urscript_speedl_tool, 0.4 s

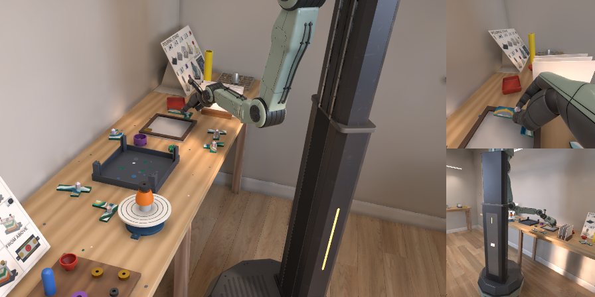R -109 799 1748, -65 74 19, 28 0 96, 2, tips 19 40 148, 21 69 150, 8 53 77, -13 51 68. Base. Camera 1678, 4 49 87, 100 -8 0

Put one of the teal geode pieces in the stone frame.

speedl(in_tool([-0.003, 0.008, 0.008, -0.01, 0.00, 0.03]), a=5)
rq_move(255)
set_thumb([0.000, 0.000, 0.000])
set_index([0.000, 0.000, 0.000])
set_middle([0.000, 0.000, 0.000])
set_ring([0.000, 0.000, 0.000])
set_base([0.000, 0.000, 0.000])
